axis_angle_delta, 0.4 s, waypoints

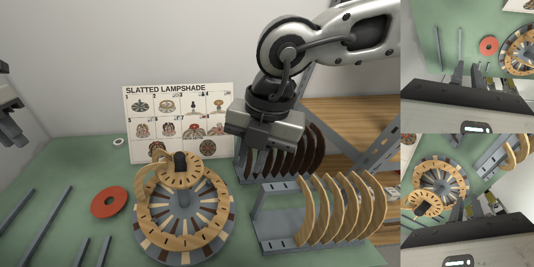R 350 -87 257, 0 1 -100, -43 -90 -1, 20. L 379 420 271, 0 0 -100, -2 -100 0, 18. Base. Head 2 38. Camera 126 4 505, 78 3 -62, 4 -100 0

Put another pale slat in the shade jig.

right position: -1.4 -10.9 -1.7; rotation: -0.01 -0.01 1.00 24.8
left rotation: 0.99 -0.08 0.07 0.1
